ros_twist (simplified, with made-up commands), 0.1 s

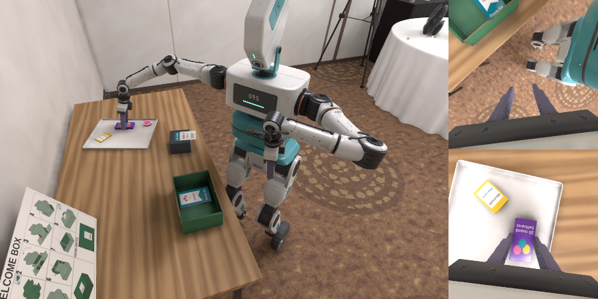R 264 -806 21, 12 -17 -98, -80 -61 0, 56. L 285 175 201, -17 0 -98, -93 -34 16, 50. Base. Camera 1016 448 953, -63 -43 -65, -56 83 0

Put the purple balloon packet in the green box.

right_twist: {linear: {x: 0.002, y: 0.019, z: 0.187}, angular: {x: 0.00, y: 0.00, z: 0.00}}
right_gripper: {position: 0.038}
left_twist: {linear: {x: 0.000, y: 0.000, z: 0.000}, angular: {x: 0.00, y: 0.00, z: 0.00}}
left_gripper: {position: 0.050}
cmd_vel: {linear: {x: 0.000, y: 0.000}, angular: {z: 0.00}}
